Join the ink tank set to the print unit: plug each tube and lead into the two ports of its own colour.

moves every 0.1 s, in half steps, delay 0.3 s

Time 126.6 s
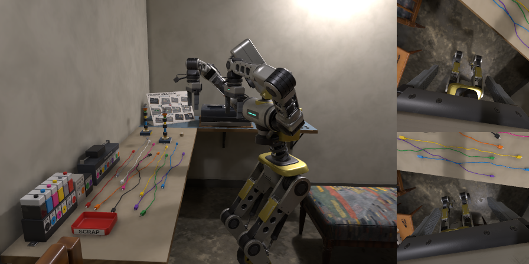C515 R492565612500600500469500595110e513523680 L538565558500600500469500595110e569523494

hold
R500496500 L500496500
R500484500e500484500 L500484500e500484500
R500470500e500468500 L500470500e500468500
R500458500e500460500 L500458500e500460500
R500450500e502458498 L500450500e500458502
R500452500e502458498 L500452500e500458502
R500460500e500460500 L500460500e500460500
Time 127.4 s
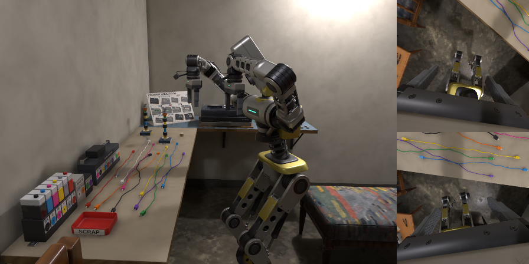C515 R492559612500600500469500595110e513517679 L538559558500600500469500595110e569517494

R500464500e498462500 L500464500e500460500
R500462500e500460500 L500462500e500460500
R500462500e500460500 L500462500e500462500
R500462500e500462500 L500462500e500462500
R500462500e500462500 L500462500e500462500
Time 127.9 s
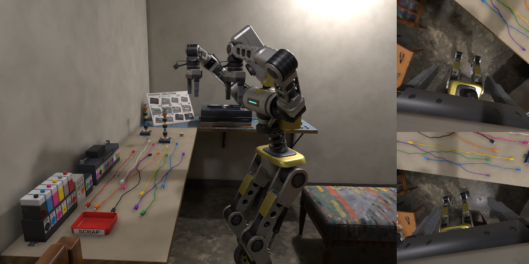C515 R492547612500600500469500595110e514506679 L538546558500600500469500595110e569506494

R500462500e500462500 L500462500e500462500
R500470500e498464502 L500470500e500464498
R500484500e498474502 L500484500e497474496
hold
hold
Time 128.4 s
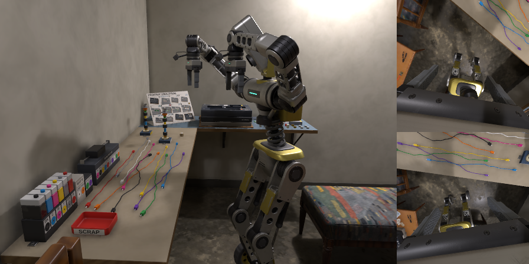C515 R492536612500600500469500595110e513495679 L538536558500600500469500595110e569495494

R500498500
hold
hold
L500498500 B501500502
B503500509
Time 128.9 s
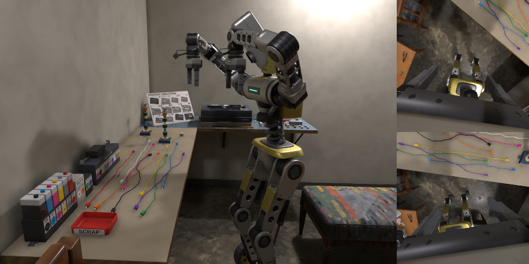C515 R492536612500600500469500595110e513494680 L538536558500600500469500595110e569494494

B505500519
B508500529
R500500498 B512500539
L500500498 B515501547
B517501555
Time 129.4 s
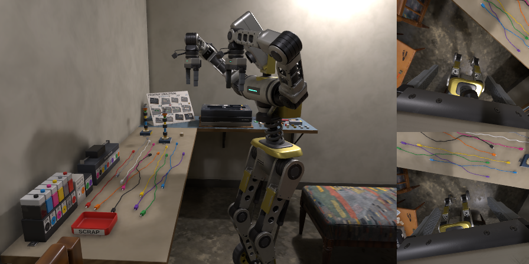C515 R490536606500600500464500593110e507494674 L539536554500600500464500593110e573494492

B518501561
B520501567
R500500498 B521502572
B522502575
B523502577
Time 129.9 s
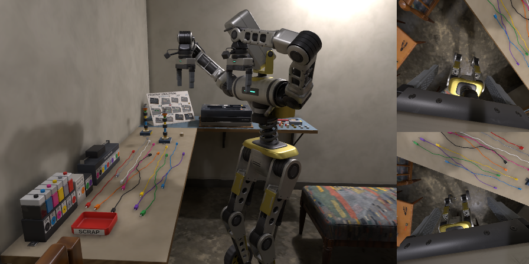C515 R483536579500600500444500583110e485494650 L541536540500600500444500583110e588494486

L502500500 B523501578
B523501578
B523502576
B522502573
B520501569
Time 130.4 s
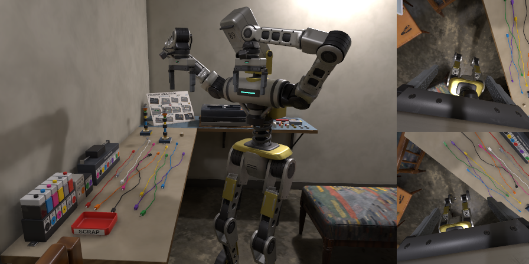C515 R483536542500600500422500563110e464494610 L551536521500600500422500563110e611494484

B519501564
B517501557
B515501549
R500500502 B512500541
L498500502 B509500532
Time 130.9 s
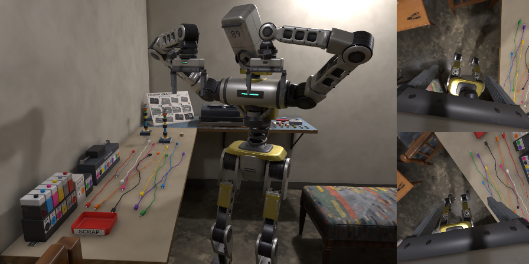C515 R492536510500600500409500541110e456493571 L563536508500600500409500541110e631494488

B507500523
B504500513
R498500500 B501500503
B501500494
L498498502 B504500486
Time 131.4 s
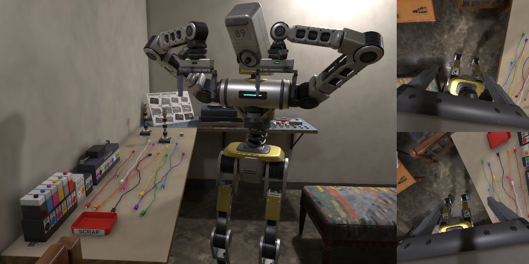C515 R498536498500600500405500530110e455494555 L569536504500600500405500530110e638494492

B506500479
R498500498 B508500471
B510500464
L498500500 B512500457
B513499451
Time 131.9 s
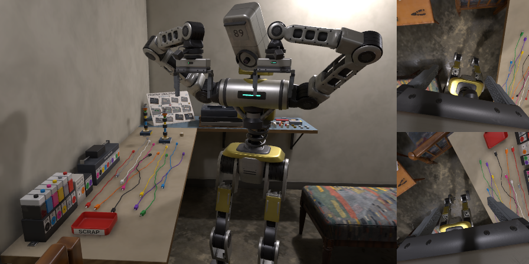C515 R493536500500600500407500536110e453494560 L563536502500600500407500536110e632494485

B515499445
B516499440
B517499434
B519499430
R498500502 B520499427
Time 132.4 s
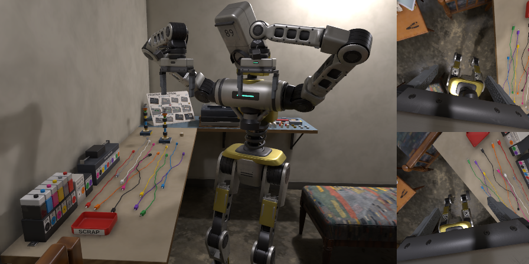C515 R476536509500600500416500554110e450494575 L546536496500600500416500554110e610494466

B520498424
B521498421
B522498419
B522499419
B521499419
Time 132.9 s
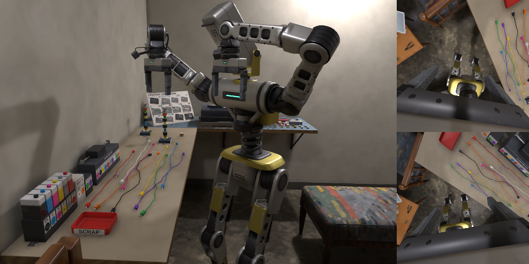C515 R457536528500600500435500576110e450494598 L520536495500600500435500576110e573494448

B521498420
B521498422
B521499424
B520499426
B519499430
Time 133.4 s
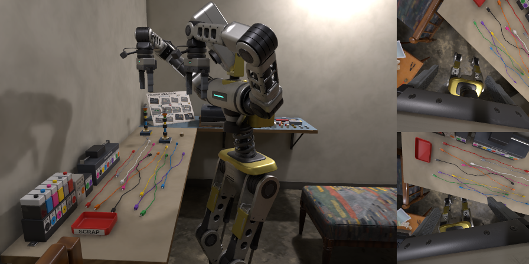C515 R442536553500600500461500592110e458494622 L492536502500600500461500592110e528494441

B517499434
B516499439
B515499445
B513499451
R500500498 B511499457
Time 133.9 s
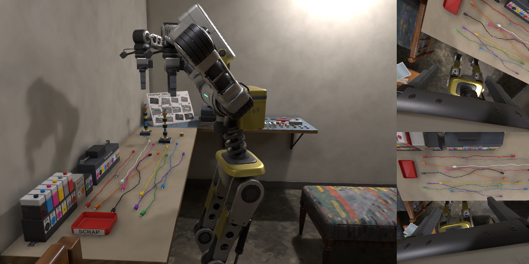C515 R437536576500600500487500599110e470494639 L472536515500600500487500599110e490494446

B510500464
B508500471
L500500498 B506500479
B503500486
R500500498
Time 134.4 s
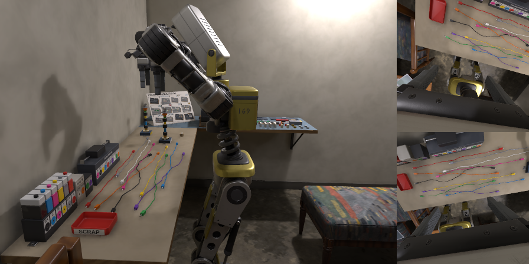C515 R436536591500600500503500600110e479494648 L461536525500600500503500600110e469494454

L502500498
hold
hold
hold
R495504509500500500460 L491504497500500500460
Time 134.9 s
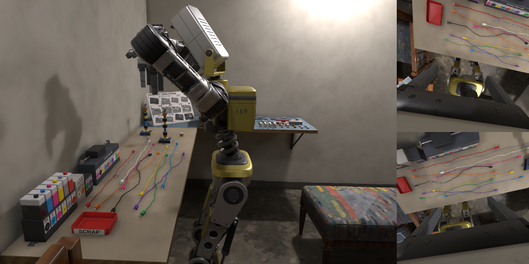C515 R437536593500600500505500600110e481494648 L460536526500600500505500600110e466494455

R489512520500500500460 L481512495500498500460
R478526538500500500460 L462528491501492504460
R469542554500500500460 L445544487500486510460
R462558562500504502463 L437560487499478514460
R459570564501512504500e503536530 L433572488499474516500e490520492
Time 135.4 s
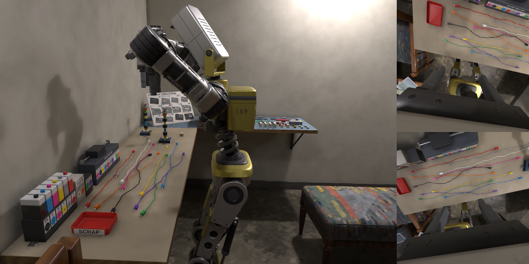C515 R434539597500600500505500600058e481496651 L455539525499600500503500600070e464496454

R460578562501522506500e507534527 L433578489499474518500e489518496
R462578560501530508500e507534525 L437580489497474519500
R463578555502534510500e504532522 L441580490495472519500
R463578553504536509500 L443580490495474517500
R464578551504536509500 L446578491495476517500
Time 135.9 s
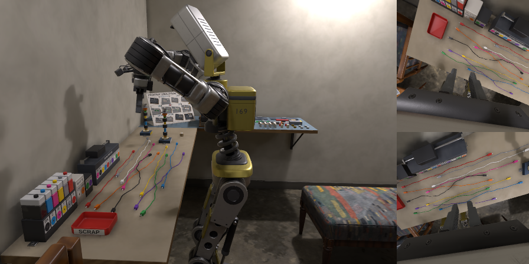C515 R423559614496600501520500598021e481507659 L437559521484599496479500598030e461503453

R466576551504536511500e495542517 L448578491495474515500
R470574548506536511500e492542514 L452576490495474515500
R470574548506536509500 L454574490495476515500
R470572546505534507500e487538504 L454574490492478514500
R472572546507534507500e484538503 L453574488492478514500
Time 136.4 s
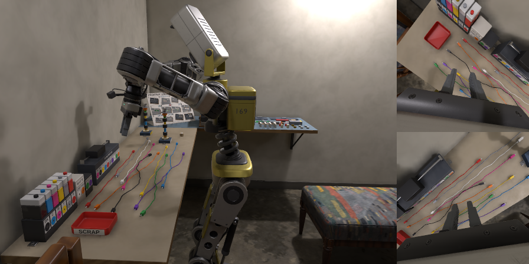C515 R414580629488599508553500585021e480517663 L423581519471595485455501589030e452509459

R474572547508536509500 L456574490492476514500
R473570545508536509500 L459572489492476512500
R475570543507536507500e476540492 L461570487492478512500
R477570543509534506500 L459570487490480512500
R479570544509534506500 L461568487490480510500
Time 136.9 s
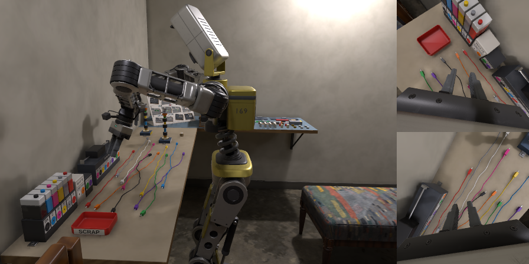C515 R406600642486597518578500562021e475526663 L410602515465589471436500577030e443519469

R479568544509536505500 L463566486490478510500
R481566542509536505500 L465566484490478510500e486562535
R483562542511534504500 L465562484492480510500e490568526
R487558541511534502500 L468558481491482508500
R491554538509536503500 L472552479491484506500e498556525
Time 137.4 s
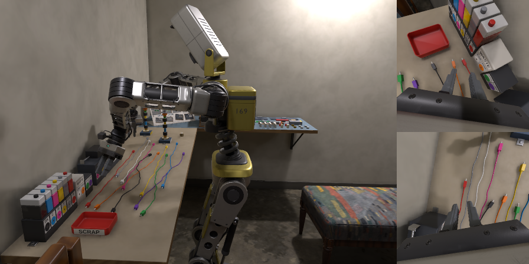C515 R400620654490595531595500532021e467536658 L399621511465582455422500562030e438534480

R496548535509534503500 L475542476493488505500e503554506
R502538532510530500500 L481534473
R505528526506520501500 L487524474
R503518520 L490514479500500500500
R502510512500500500500 L496508489
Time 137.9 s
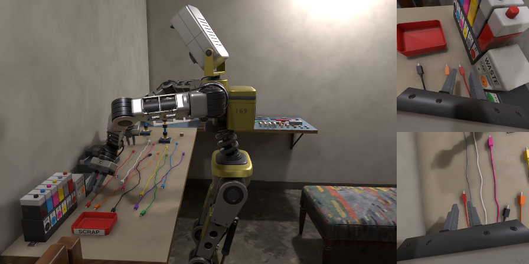C515 R398634664501591542600500499021e459547649 L392634505467577445414500551030e438549484

hold
hold
hold
L498508502
L498518502500502500500
L499526504
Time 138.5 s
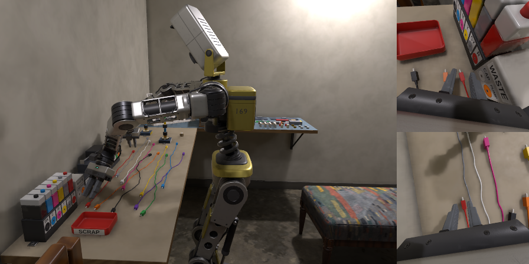C515 R398637667502591542600500496021e459549649 L391636502467577445414500551030e438550483

L499528504500502502500
L500526502
L500520500e504522501
L500512500e505522495
L500504500e505514491
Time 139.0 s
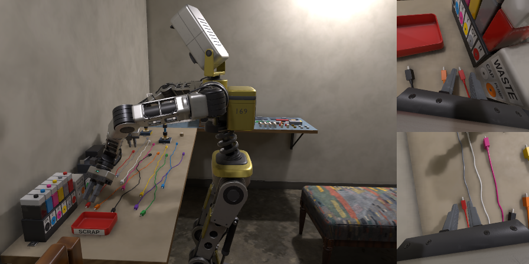C515 R398637667501591542600500496021e459549649 L390642503466576445415500552030e438555485

L500502500
hold
hold
L500500500500500500470
hold
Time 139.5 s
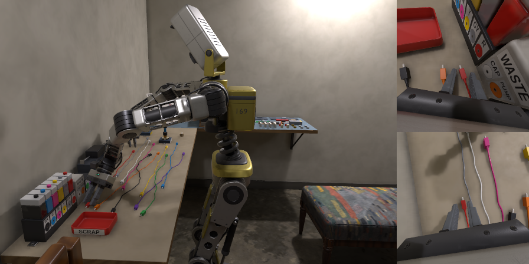C515 R398637667501591542600500496021e459549649 L390644503466576445415499552030e439558484

hold
hold
hold
hold
L500500500500500500510
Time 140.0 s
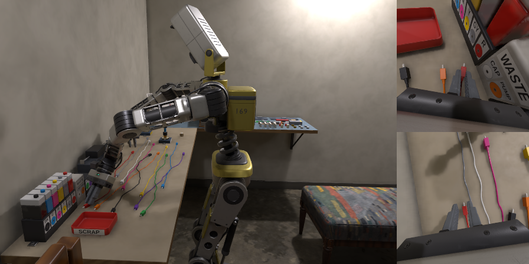C515 R398637667501591542600500496021e459549649 L390644503466576445415499552011e439558485

L500500500500500500505
hold
hold
hold
hold
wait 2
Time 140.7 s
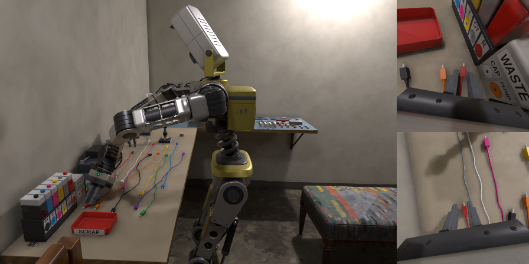C515 R398637667501591542600500496021e459549649 L390644503466576445415499552021e439558485

L499500496
L496500491
L494500491500500500485
hold
hold
L500500500
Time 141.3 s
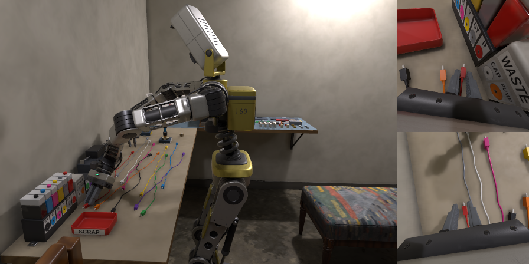C515 R398637667501591542600500496021e459549649 L390644502466576445415499552011e439558484

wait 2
R499502496
R499506492500502500500
R498510488
R500516486500502500500
R500522486500504500500
R500526488
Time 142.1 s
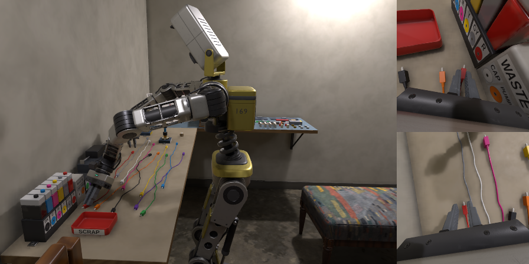C515 R398638666502591542600500495021e458550648 L389644501466576445415499552011e439558484

R499524492
R500520498
R500512498
R500506500
hold
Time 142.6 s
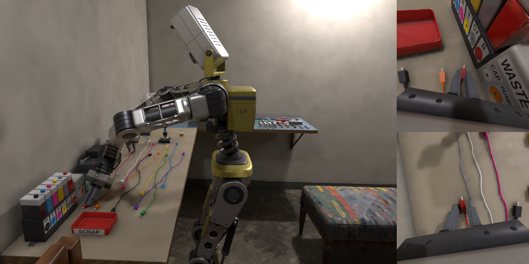C515 R398644663503591542600500493021e457554644 L390644501466576445415499552011e439558484

hold
R500502500500500500479
hold
hold
hold
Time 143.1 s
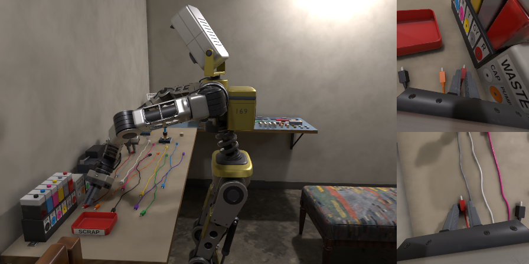C515 R398645663503591542600500494011e456555644 L390644501466576445415499552011e439558484

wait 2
R504492499 L504492501
R510482498 L510480500500502500500
R520464497500498500500 L520460500500504500500
R529446493500494500500e533456549 L531444501500506498500
R540428487500484500500e545450561 L539430503500514498500
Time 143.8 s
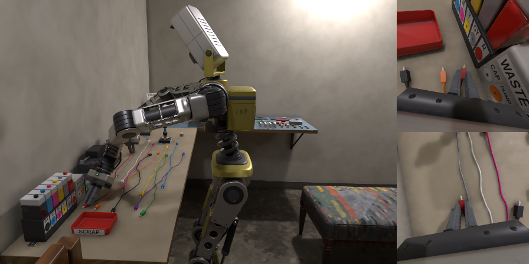C515 R400642662502591542600500494011e457553646 L391641502465576446415499553011e439556482

R549420477500474500500e554442562 L549422501500522500500
R553422464500466498500 L555422498500526500500
R555430454500464498500e557468545 L556430496498526500500
R553442446500464498500e553486537 L556442494498526498500
R548450441500464500500 L554450495500526498500
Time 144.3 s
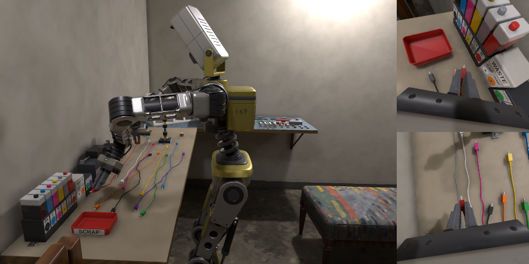C515 R410624657494591542599501513011e470538661 L402623502457577452425499566011e440541470

R547460433502464500500 L551458491500524500500
R546466427502464498500 L549466489500522500500
R541474424500464498500 L545476490500522498500
R537482420498464498500 L541482489498522498500
R532490417500464500500 L538488487498520500500
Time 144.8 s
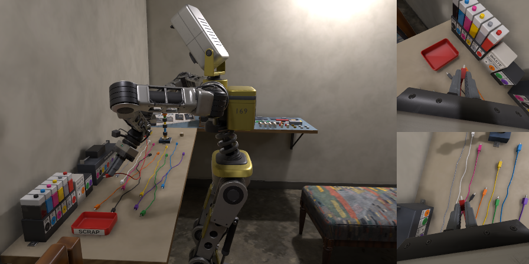C515 R425610637479590537587500549011e481535668 L418609500446577465445499583011e446530458

R527496414500464500500e468490479 L534494486500518500500e524506461
R519502413500464498500e458490471 L526502485500518500500e525516457
R513506414500464498500e451496466 L518510487500518500500e526518461
R505516416500464500500e448502460 L510516488500518500500e527524459
R496522418498462500500 L500522488500518500500e531528458
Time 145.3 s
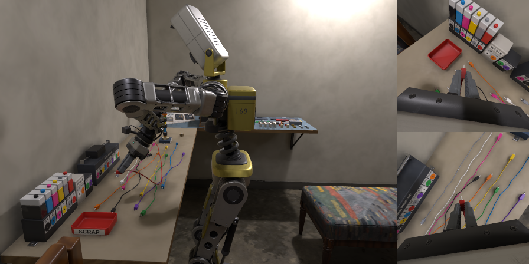C515 R432608616468590529567500574011e474533664 L427607496441576474460500592011e452530448

R480528422500464500500 L486530488500520500500e533532460
R467534431500464500500 L472536491500522500500e534536463
R453542439498464500500 L455542496500526500500e529534468
R438548450498464500500 L441548498500528500500
R425552465500464500500 L427550501500526500500e518540487
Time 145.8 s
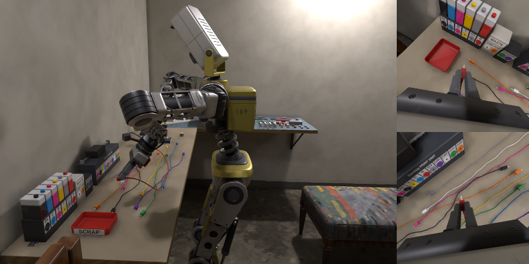C515 R429614594461590516537500593011e460535651 L425614493437576486478500598011e461538437

R415554477500468500500 L417552502500524500500e508546497
R408550488498476500500 L413552503502520500500
R410546498498486500500 L412548507502514500500
R421540504 L422538508500508500500
R436528505500498502500 L438528505
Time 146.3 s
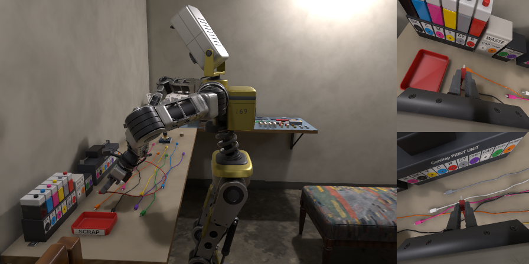C515 R408629585458591503508500600011e453541641 L405628493436577500501501600011e462547436

R456514504 L458516503
R472504503 L474504503
L486498502
hold
hold
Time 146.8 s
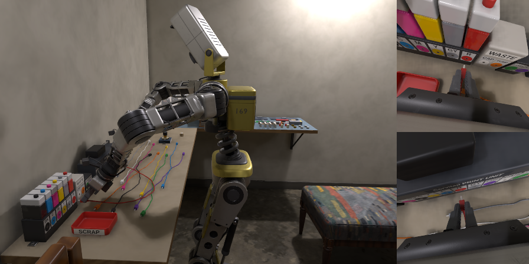C515 R393635585458591502505500600011e450546635 L389635494436577503505501600011e456550443

hold
R496500503 L496500503502500500500
R493498505500500498500 L495500505
R491500504 L491500504
R486500502 L488500502
R486500500 L486500500
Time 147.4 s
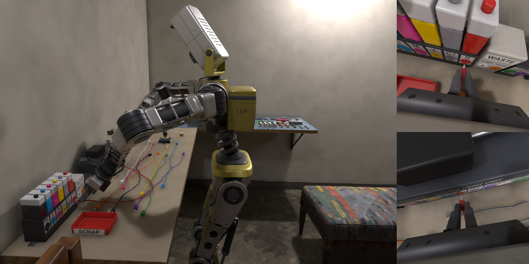C515 R392635586458591502505500600011e450546635 L388635495436577503505500600011e455550444

R484498501 L484498501
R476500502501500504500 L480498502
R468500504501500506500 L474500503501500504500
R464500504499500508500 L470500501
R458500503 L466498502501500506500
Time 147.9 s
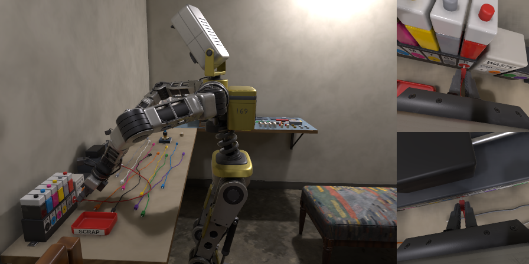C515 R390635586459591502505500600011e449547633 L385635495437577503505500600011e453550446

R458500503499500508500 L462498503499500508500
R458500503500500510500 L464498502
R456500504
hold
hold
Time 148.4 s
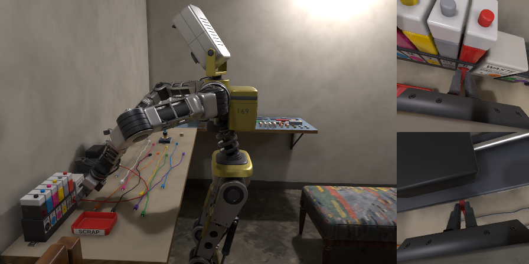C515 R388635586459591502504500600011e449547632 L384635495436577503505500600011e453550447

R470500503499500508500 L476498500501500506500
R482500501501500504500 L486498500501500504500
R494500501500500502500 L496500501500500502500e502496498
R502500502500500500500 L504500499e500492498
R504500501 L504500499500500500500e502498498
L504500499e502500498
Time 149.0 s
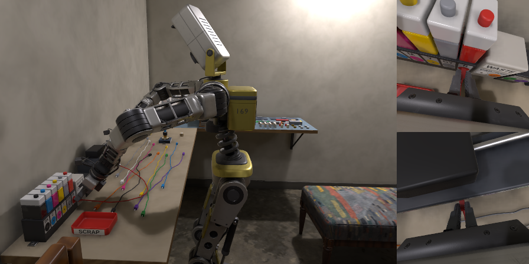C515 R388635586459591502505500600011e449547633 L384635495436577503505500600011e453550447

hold
hold
R500500500500502500510 L502500500500500500510
L502498500
R502494502 L506492499500498500500
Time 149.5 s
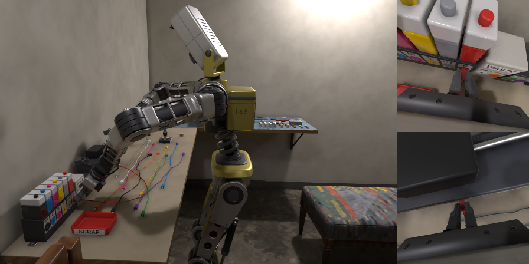C515 R388635586459591502504500600011e449547633 L384635495436576503505500600011e453549446

R504488501500502498500 L512486498500494498500
R508480501499508496500 L519478495499484496500
R512476498499516496500e497478496 L525474493501474496500
R512478498499520496500 L527474489501468496500
R512480498499520496509 L526476487501466494500
